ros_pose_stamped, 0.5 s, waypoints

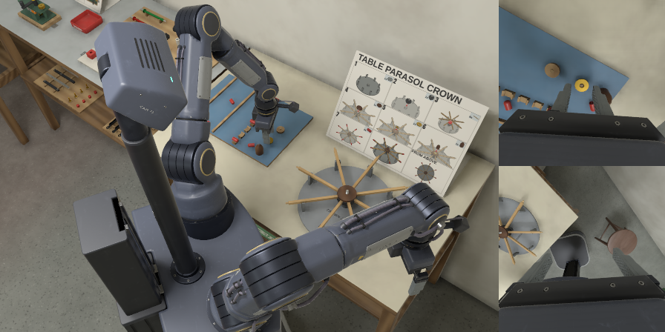R 403 -261 332, 0 0 -100, -15 -99 0, 110. L 348 414 47, 0 0 -100, -59 -81 0, 38. Base. Camera 3 -648 1364, 15 59 -80, 94 -34 -8
right_pose: {position: {x: 0.4034, y: -0.2612, z: 0.3316}, orientation: {x: -0.997, y: 0.077, z: 0.000, w: 0.002}}
right_gripper: {position: 0.1100}
left_pose: {position: {x: 0.3481, y: 0.4143, z: 0.0475}, orientation: {x: 0.950, y: -0.312, z: -0.001, w: 0.001}}
left_gripper: {position: 0.0378}
base: {forward: 0.0000, left: 0.0000, turn_left: 0.000}

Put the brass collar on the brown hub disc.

right_pose: {position: {x: 0.4039, y: -0.2614, z: 0.3314}, orientation: {x: -0.997, y: 0.077, z: 0.000, w: 0.002}}
left_pose: {position: {x: 0.3481, y: 0.4143, z: 0.0295}, orientation: {x: 0.951, y: -0.308, z: -0.002, w: 0.000}}
left_gripper: {position: 0.0168}
base: {forward: 0.0000, left: -0.0001, turn_left: 0.000}
